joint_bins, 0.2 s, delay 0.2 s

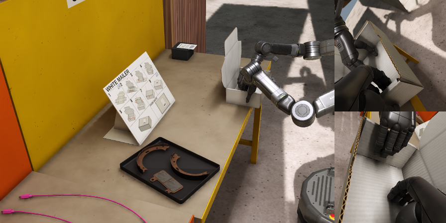R joints 69 18 -54 70 70 -69 -23, 607 -34 817, 1 0 -100, 47 88 0, 50, tips 14 16 124, 20 81 125, 4 81 125, -13 82 122, -27 83 109. L joints 65 27 -42 79 76 -85 -60, 578 130 842, 20 7 -98, 2 100 7, 28, tips 15 -31 125, 21 -75 126, 4 -75 125, -12 -67 121, -27 -62 109. Torso joints 213. Base. Camera 263 1812 1810, 35 -78 -52, -92 -39 -5

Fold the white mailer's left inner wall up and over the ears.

128 128 128 128 128 128 128 138 128 128 128 128 128 128 128 128 128 128 128 128 128 128 128 127 129 127 129 127 128 128 15 129 116 123 128 136 126 128 132 127 128 129 128 128 116 128 128 128 128 128
